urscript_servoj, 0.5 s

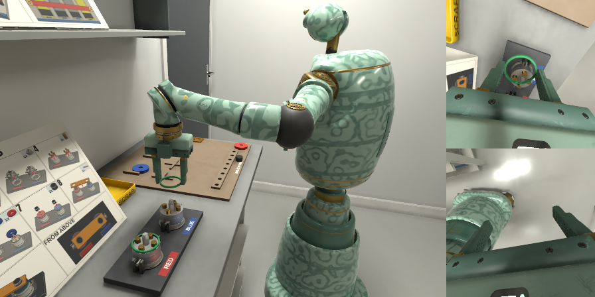R joints -7 13 5 135 123 163 97, 286 -295 767, 0 0 -100, 28 -96 0, 110. L joints 118 100 -103 94 127 -118 -35, 338 610 968, 0 -1 -100, -94 -35 0, 56. Torso joints 285. Base. Camera -87 1119 1331, 43 -81 -39, -88 -48 3
servoj([-0.1302, 0.2347, 0.0916, 2.3583, 2.1385, 2.8474, 1.6929]) # right
rq_move(0) # right
servoj([2.0605, 1.7495, -1.7920, 1.6480, 2.2223, -2.0594, -0.6149]) # left
rq_move(124) # left
set_torso([0.285])
set_base([0.000, 0.000, 0.0000])

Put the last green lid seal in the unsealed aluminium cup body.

servoj([-0.1307, 0.2290, 0.0936, 2.3553, 2.1390, 2.8408, 1.6917]) # right
servoj([2.0910, 1.8213, -1.8670, 1.5623, 2.1358, -1.9828, -0.9144]) # left
rq_move(148) # left
set_torso([0.286])
